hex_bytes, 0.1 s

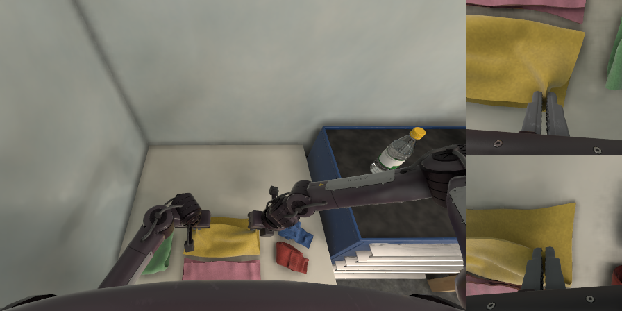R 74 772 239, -33 94 8, 95 33 1, 3. L -128 771 242, 0 100 8, -100 0 1, 5. Base. Head 0 54. Camera 1642, 0 81 58, 100 0 0

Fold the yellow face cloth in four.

84282284F8247EC808FFF7AD7F8850800800800EFC800800800800800
